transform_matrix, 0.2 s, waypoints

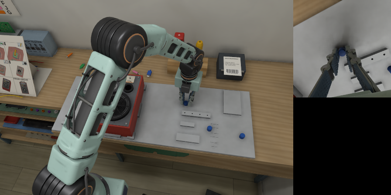R 502 -270 39, 0 0 -100, -19 -98 0, 19. Base. Camera -47 -259 862, 55 17 -82, 17 -98 -9
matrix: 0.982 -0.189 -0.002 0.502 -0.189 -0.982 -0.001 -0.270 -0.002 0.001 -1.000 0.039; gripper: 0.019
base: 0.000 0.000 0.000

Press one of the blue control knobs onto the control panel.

matrix: 0.981 -0.193 -0.002 0.503 -0.193 -0.981 -0.001 -0.268 -0.002 0.001 -1.000 0.060; gripper: 0.010
